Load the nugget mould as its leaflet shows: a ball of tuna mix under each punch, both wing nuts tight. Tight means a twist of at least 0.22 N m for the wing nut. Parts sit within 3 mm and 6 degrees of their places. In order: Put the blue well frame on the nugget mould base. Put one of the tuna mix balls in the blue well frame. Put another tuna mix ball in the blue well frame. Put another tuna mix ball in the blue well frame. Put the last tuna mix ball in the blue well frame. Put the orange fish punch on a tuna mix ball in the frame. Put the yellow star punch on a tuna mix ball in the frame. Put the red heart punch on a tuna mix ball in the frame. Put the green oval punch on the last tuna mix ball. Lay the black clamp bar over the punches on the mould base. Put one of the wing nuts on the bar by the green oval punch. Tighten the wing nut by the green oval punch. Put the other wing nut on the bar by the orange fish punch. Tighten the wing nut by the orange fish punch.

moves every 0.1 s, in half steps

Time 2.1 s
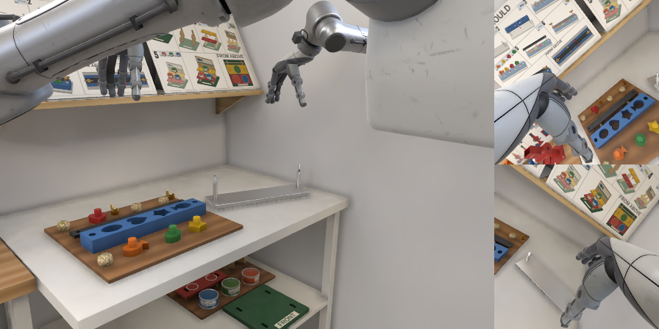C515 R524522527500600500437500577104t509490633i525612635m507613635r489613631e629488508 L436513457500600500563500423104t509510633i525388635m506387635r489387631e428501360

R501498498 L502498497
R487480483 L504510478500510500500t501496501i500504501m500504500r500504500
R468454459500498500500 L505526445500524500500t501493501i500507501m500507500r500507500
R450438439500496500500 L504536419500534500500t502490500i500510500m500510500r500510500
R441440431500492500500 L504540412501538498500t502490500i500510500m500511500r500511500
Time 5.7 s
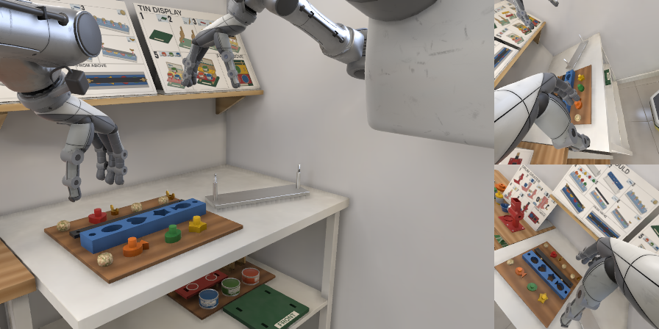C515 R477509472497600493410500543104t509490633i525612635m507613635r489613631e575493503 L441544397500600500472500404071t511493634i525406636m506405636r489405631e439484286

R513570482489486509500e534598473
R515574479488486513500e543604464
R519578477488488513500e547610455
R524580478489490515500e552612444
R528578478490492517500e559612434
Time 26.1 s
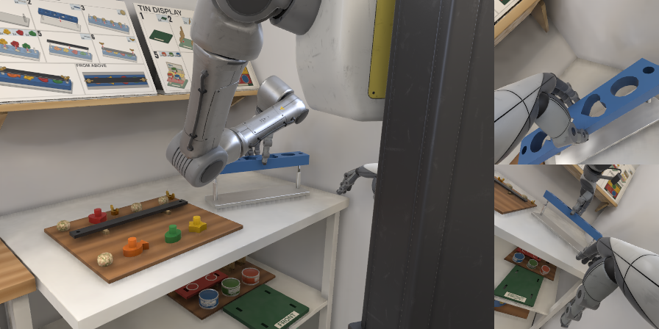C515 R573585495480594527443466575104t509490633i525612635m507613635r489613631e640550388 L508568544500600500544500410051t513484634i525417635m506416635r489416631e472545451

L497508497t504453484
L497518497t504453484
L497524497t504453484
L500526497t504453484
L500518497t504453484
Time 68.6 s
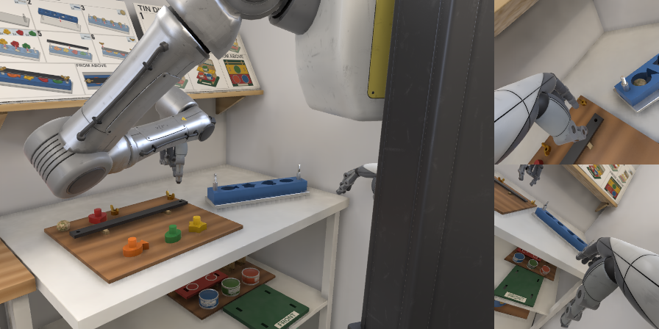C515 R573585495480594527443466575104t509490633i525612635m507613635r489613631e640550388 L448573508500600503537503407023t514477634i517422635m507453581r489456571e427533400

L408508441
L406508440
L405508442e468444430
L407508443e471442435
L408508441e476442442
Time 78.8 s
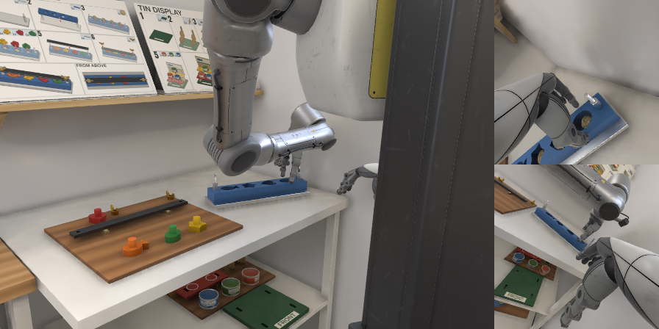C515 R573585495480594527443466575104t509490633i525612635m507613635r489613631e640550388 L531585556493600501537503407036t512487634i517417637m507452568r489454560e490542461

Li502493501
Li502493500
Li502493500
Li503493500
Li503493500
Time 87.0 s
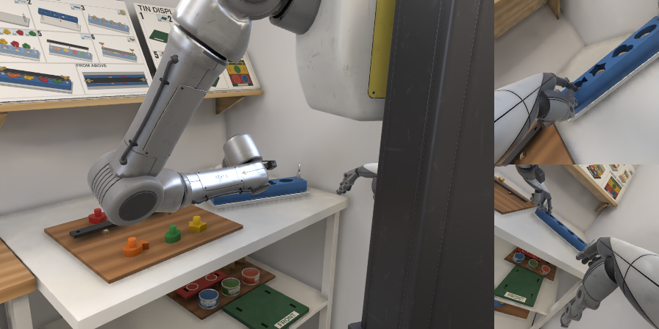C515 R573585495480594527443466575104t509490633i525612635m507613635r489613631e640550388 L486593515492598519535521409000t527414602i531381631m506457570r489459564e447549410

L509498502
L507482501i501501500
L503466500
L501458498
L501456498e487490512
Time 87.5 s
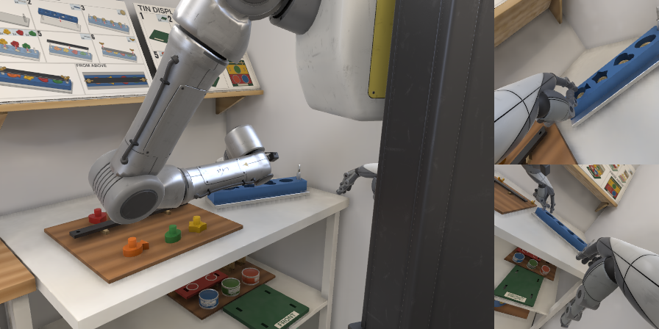C515 R573585495480594527443466575104t509490633i525612635m507613635r489613631e640550388 L487587515492598519535521409000t527414602i531382631m506457570r489459564e447549411

L500456497
L497456503498498499500
L482454521491494495500
L466452539482492493500
L452454556474490491500e480466581
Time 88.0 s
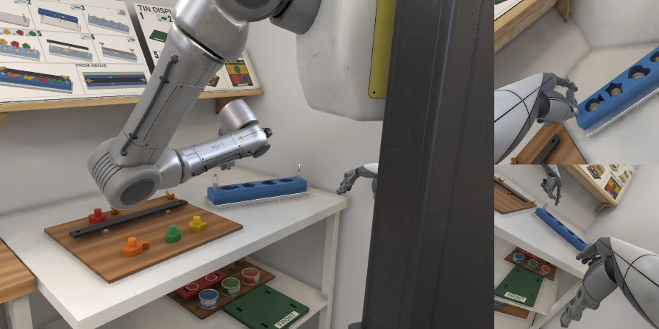C515 R573585495480594527443466575104t509490633i525612635m507613635r489613631e640550388 L482575521496599511539512409000t527414602i531381631m506457570r489459564e444545419

L449460559472488489500e482462585
L466472536482492493500
L488486511494496498500
hold
hold
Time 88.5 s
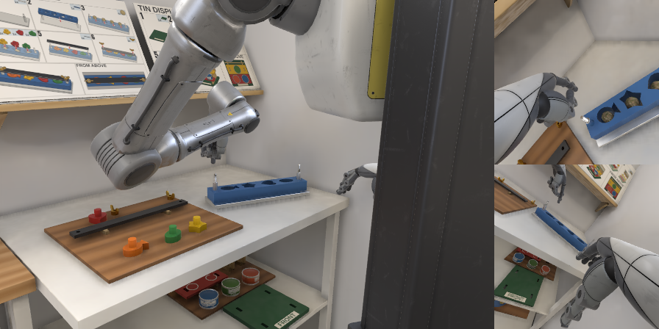C515 R573585495480594527443466575104t509490633i525612635m507613635r489613631e640550388 L476571527500600500544500410000t527414602i531381631m506457570r489459564e442540430

hold
hold
L502500501
L503500500
hold
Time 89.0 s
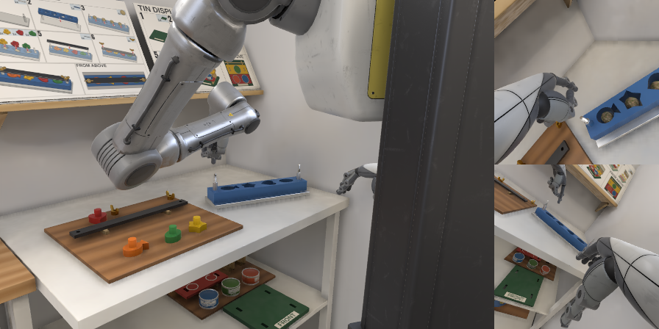C515 R573585495480594527443466575104t509490633i525612635m507613635r489613631e640550388 L476571527500600500544500410000t527414602i531381631m506457570r489459564e442540430

hold
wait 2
Lt499502503i499500501
Lt496514515i498502502m500502510
Lt489550533i496504503m500489542r500499502
Lt484577531i495505503m501455562r501499505
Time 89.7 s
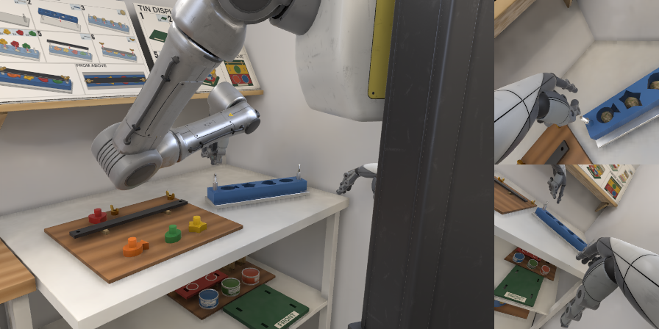C515 R573585495480594527443466575104t509490633i525612635m507613635r489613631e640550388 L476571527500600500544500410005t520442627i529383633m505457597r489459565e442540430

Lt487571518i496506503m502432553r500498507
Lt492546502i498503501m501442524r500499505
Lt496526496r500499503
Lt498514497m500489499
Lr500499501
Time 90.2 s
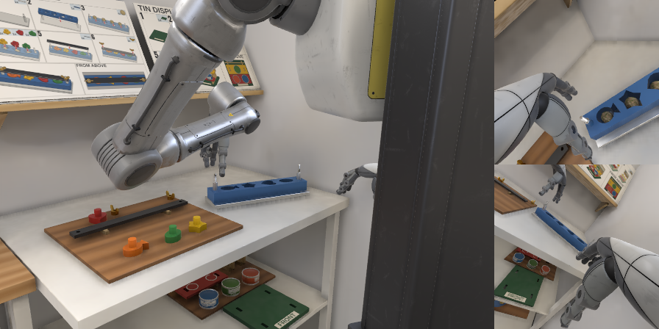C515 R573585495480594527443466575104t509490633i525612635m507613635r489613631e640550388 L476571527500600500544500410104t509508634i526387635m507389636r489457571e442540430

L496480489t500498500i500506501m500503500
L486446470500502500500t501493501i500509501m500509500
L475444444500506500500t502490501i500512501m500511500
L464472419500508500500t502489500i500511500m500511500
L458502402498508499500t501491500i500510500m500510500e452484400
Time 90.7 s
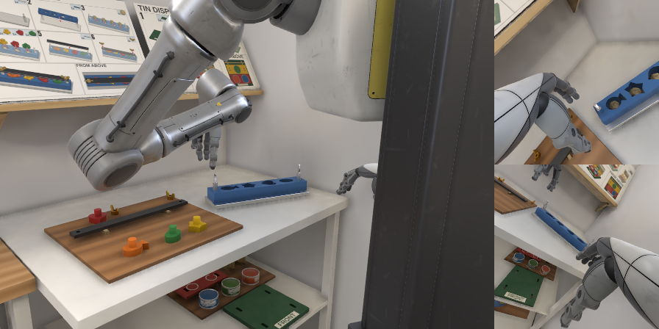C515 R573585495480594527443466575104t509490633i525612635m507613635r489613631e640550388 L470563514500600501540500409079t511497634i526402636m507401636r489456571e436538422

L455516400498508499500t501491500i500510500m500511500e452478387
L456520401499508502500t501491500i500510500m500511500e458472384
L456520401499508502500t502491500i500510500m500511500
L458520402500508500500t501491500i500511500m500511500
L458522402500508500500t502491500i500511500m500511500
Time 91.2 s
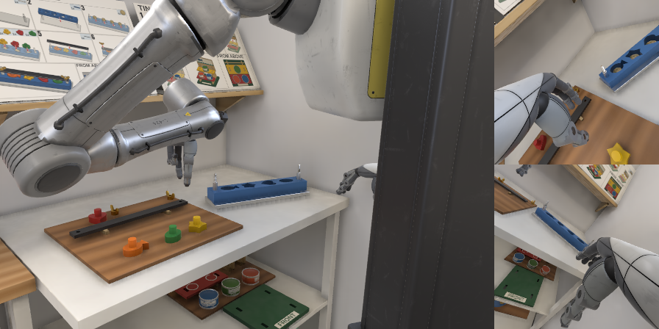C515 R573585495480594527443466575104t509490633i525612635m507613635r489613631e640550388 L458569488500600501533500406049t513484634i526418636m507418636r489456571e425530390

L457522400498508499500t502491500i500506500m500506500
L457520400498508499500t500499500m500501500
L458520402500508500500t501490498i499507498m500507498r500500499
L458520402499508502500t500499500i500502500m500502500r500501500e494416394
L458522402499508502500t501497500m500501500r500501500e499412404
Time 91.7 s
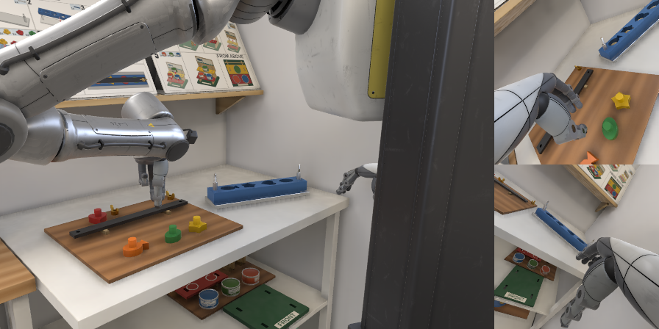C515 R573585495480594527443466575104t509490633i525612635m507613635r489613631e640550388 L446574462500600500526500403032t514475634i525426635m507426635r489457571e422511359

L459522404500508500500t500492499i500503500m500503499r500500499
L466532415500508500500t500499500i500499500m500499500r500499500
L471546433
L483542456500502500500r500500501
L493522481500502500500
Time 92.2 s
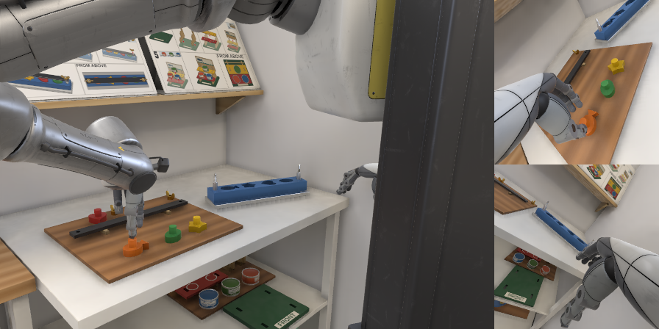C515 R573585495480594527443466575104t509490633i525612635m507613635r489613631e640550388 L438584445501600500521500402033t515474634i525425635m507425635r489456571e426499341

hold
hold
hold
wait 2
L503496500
hold
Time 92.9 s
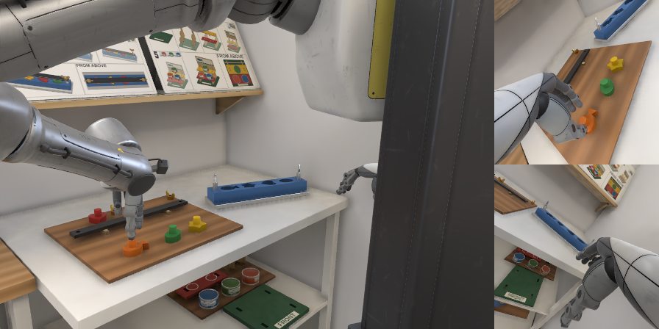C515 R573585495480594527443466575104t509490633i525612635m507613635r489613631e640550388 L438584445500600500520500402033t515474634i525425635m507425635r489457572e426499341

L502498501
hold
hold
L500512497
L498524496
L497526497500500503500
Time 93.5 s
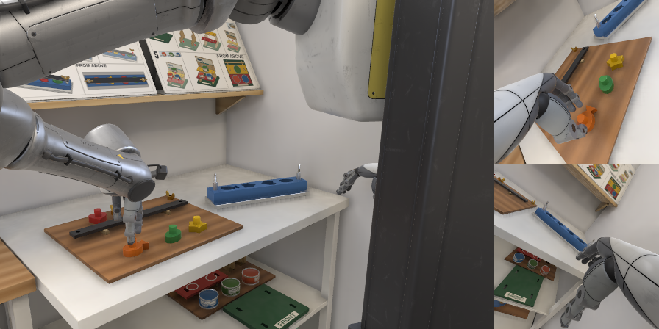C515 R573585495480594527443466575104t509490633i525612635m507613635r489613631e640550388 L438587444500600500520500402033t515474634i525425635m507425635r489457572e427500341

L500520500
L503512500500500500500
hold
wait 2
Lt501497500i500504500m500503500
Lt501495500i500505500m500505500
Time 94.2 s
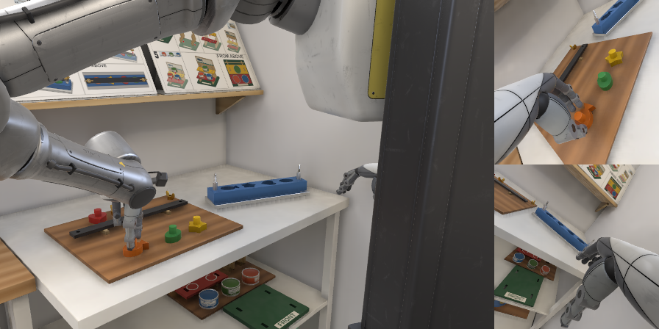C515 R573585495480594527443466575104t509490633i525612635m507613635r489613631e640550388 L438589444500600500520500402033t515474634i525425636m507425635r489457572e429503341

Li500505500
Lt501496500i500505500m500505500
Lt500497500i500505500m500505500
Lt500497500i500506500m500505500
Lt500497500i500506500m500505500
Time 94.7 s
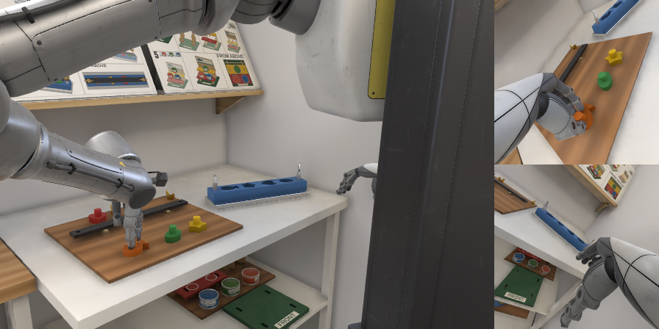C515 R573585495480594527443466575104t509490633i525612635m507613635r489613631e640550388 L438589444500600500520500402018t516468634i525434636m507433635r489457572e429503341

Lt501497500i500506500m500505500
Lt501496500i500506500m500505500
Lt500501500i500506500m500505500
Lt500496499i500503499m500502499
Lt501487496i499505497m500504497r500500497
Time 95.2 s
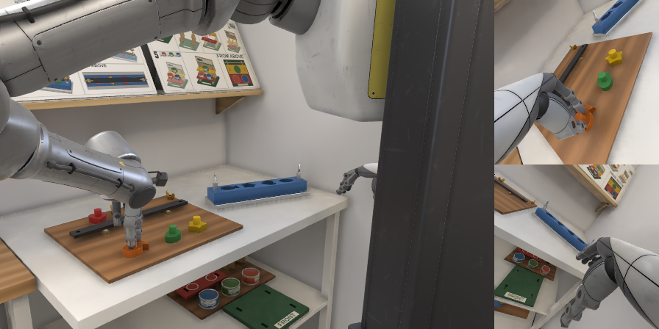C515 R573585495480594527443466575104t509490633i525612635m507613635r489613631e640550388 L438589444500600500520500402012t516467634i526441636m507439636r489457572e428503341

Lt502478493i498507496m500507496
Lt502478492i498509496m499508495r500500497
L509478508500502500500t502480493i497511496m499510495r500500497
L521440521500504500500t502481493r500500497
L540428543500508500500t501481494m500510496r500500497
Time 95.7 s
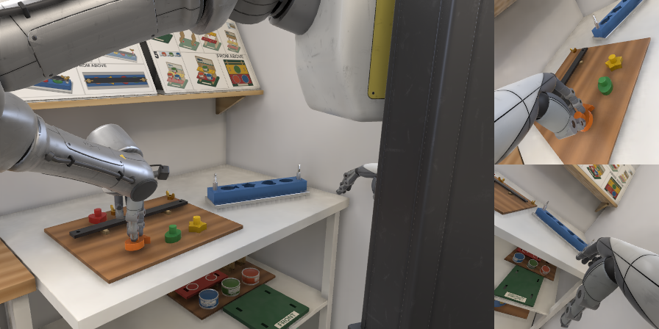C515 R573585495480594527443466575104t509490633i525612635m507613635r489613631e640550388 L439584446500600500519500402008t516463633i526440635m506438635r489457567e426500342

L561448564500514500500t501481494r500499497e461506564
L575474578500518500500t501481494r500499497
L578486584500518500500t501481493r500499497
L578490584500518500500t501481493r500499497
L580490582500518500500t501481493
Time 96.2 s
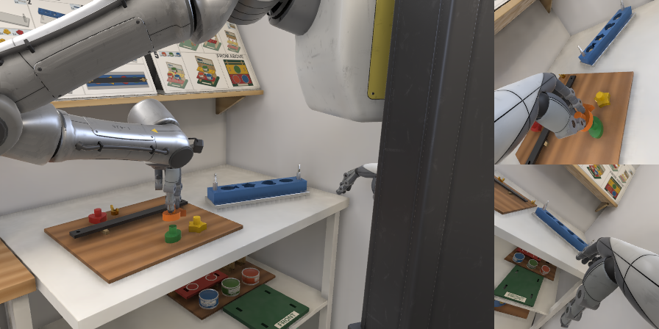C515 R573585495480594527443467575104t509490633i525612635m507613635r489613631e640550388 L457577466499600500505500400008t516463634i525440636m507438635r489455562e420512363

L578490581498518499500t501481493r500499498
L578490581498518499500t501481493r500498499
L580490582501518498500t501481493
L580490582501518498500t501481493
L575490584500518500500t501481493
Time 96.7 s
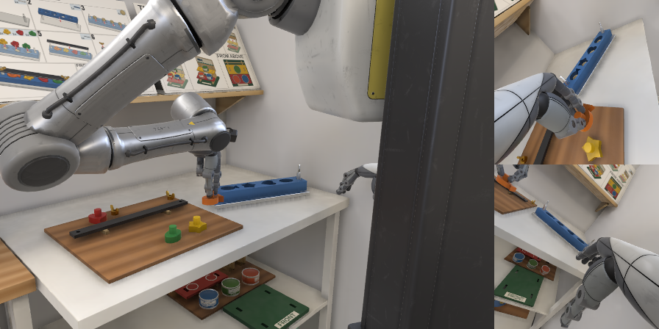C515 R573585495480594527443467575104t509490633i525612635m507613635r489613631e640550388 L476575485499600500490500400008t516463634i525440636m507438635r489453560e423528391

L569490589500518500500t501481493e523526617
L554494597501514498500t501481493e521514613
L533496603501512498500t501481493
L512498605501508498500t501481493
L489500607t501481493
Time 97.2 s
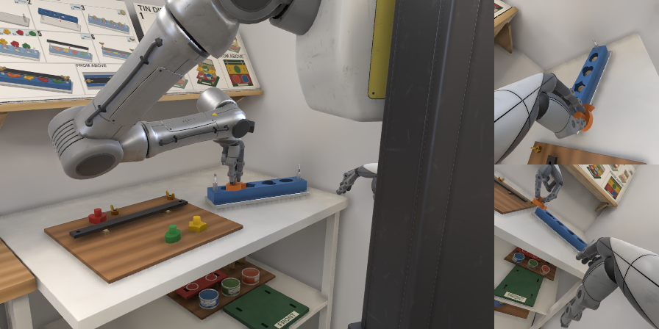C515 R573585495480594527443467575104t509490633i525612635m507613635r489613631e640550388 L489574514499600499476499403008t516463634i525439636m507438635r489453560e429532421

L475510600t501481493
L471522586t501481493
L477524560t501481493
L489512525t500481493
Lt500481493
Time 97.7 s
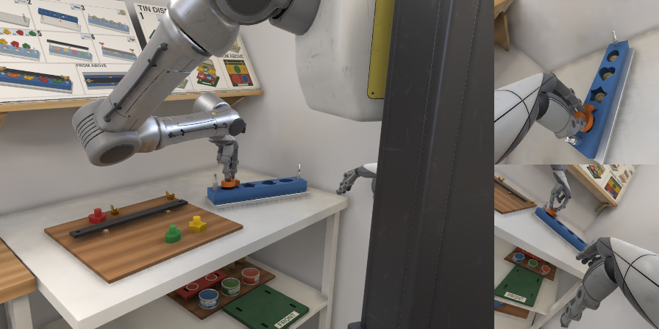C515 R573585496480594527443467575104t509490633i525612635m507613635r489613631e640550388 L484579533500600499476499403008t516463634i525439636m507438635r489453560e432530433

Lt500481493
L500500497t500481493
L500502497504504501500t500481494
L501506496509512502500t500481494
L501508496510514501500t500481493
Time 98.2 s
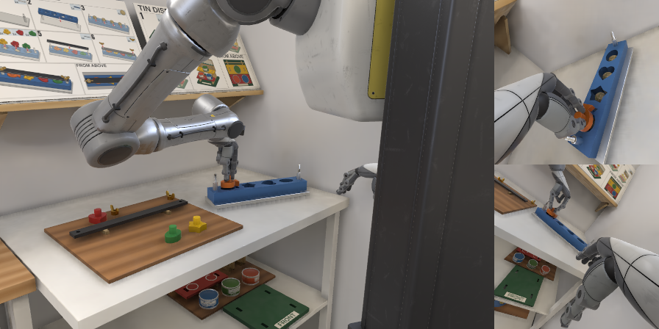C515 R573585495480594527443466575104t509490633i525612635m507613635r489613631e640550388 L484579533499600501474501403008t516463634i525440636m507438635r489453560e432530432

L501508496507510501500t500481493
L501506496t500481493
L503506497t500481493
L501508498t500481493
L501510498t500481493
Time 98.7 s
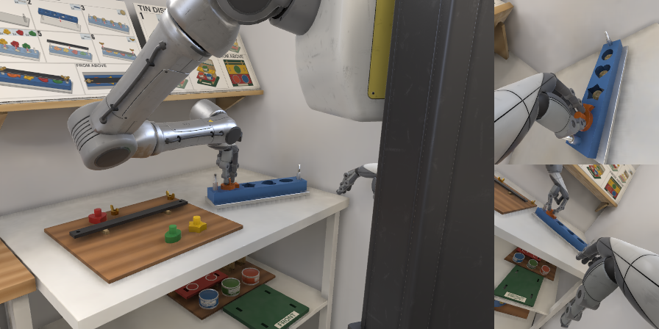C515 R573585495480594527443466575104t509490633i525612635m507613635r489613631e640550388 L484582532499600506468505405008t516463634i525440636m507438635r489453560e432531430

L501508498t500481493
Lt500481493
Lt500481493
Lt500482493
Lt500482494
Lt500481494i498511496
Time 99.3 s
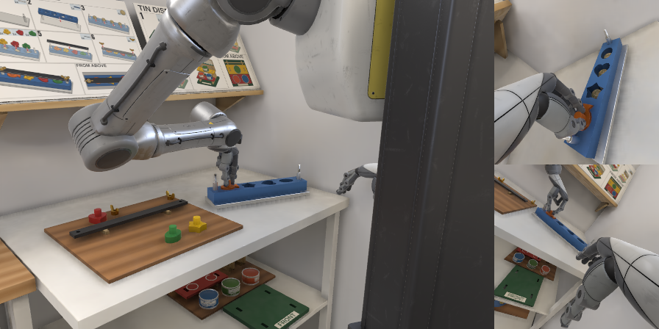C515 R573585495480594527443466575104t509490633i525612635m507613635r489613631e640550388 L484583532499600506468505405008t516463634i525440636m507438635r489453560e432532430

Lt500481494
Lt500481493
Lt500481493
Lt500481493
Lt499481493
Lt499481493
Lt499486495i498508497m500508496
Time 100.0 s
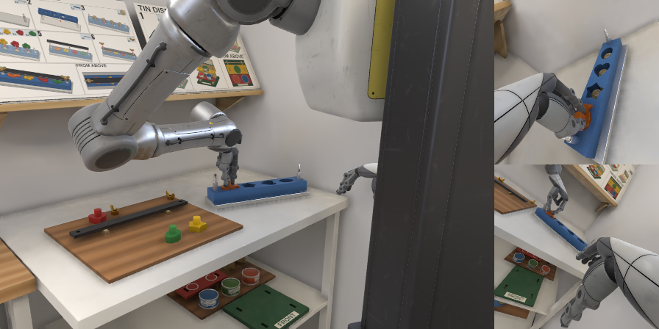C515 R573585495480594527443466575104t509490633i525612635m507613635r489613631e640550388 L484583532499600506468505405008t516463634i526440636m507438635r489453560e432532430

Lt500495499i499503499m500503499
Lt500501500i500499500m500499500
hold
Li500499500m500499500
Lt500501500i500499500m500499500
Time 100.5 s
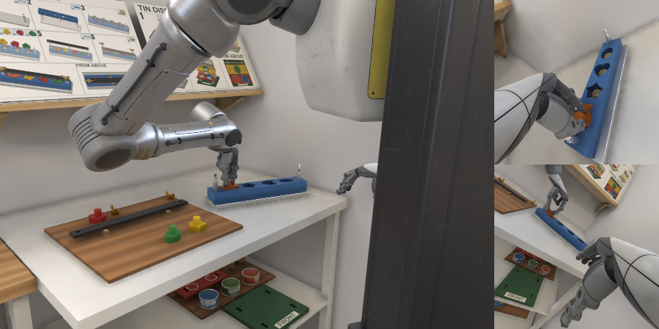C515 R573585495480594527443466575104t509490633i525612635m507613635r489613631e640550388 L484583532499600506468505405012t516465634i526438636m507436636r489453560e432532430

Lt500503500i500497500m500497500
Lt499507500i500491500m500492500r500502503
Lt498510500i499487499m500489499r500503507
Lm500491500r500503507
Lt499504500r500501507
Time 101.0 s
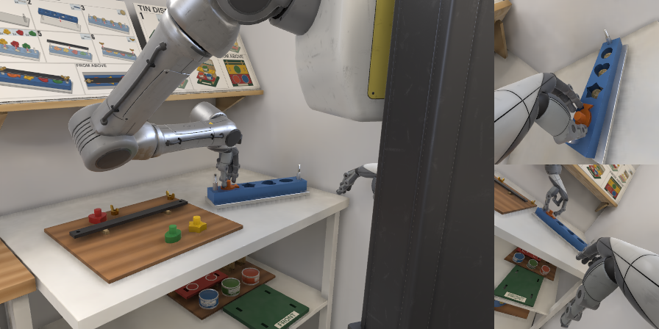C515 R573585495480594527443466575104t509490633i525612635m507613635r489613631e640550388 L484583532499600506468505405034t514475634i525425635m507425635r489456567e432532430

Lt500499500i500498500
Lt500499500r500500503
hold
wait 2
L500492494
L496460478
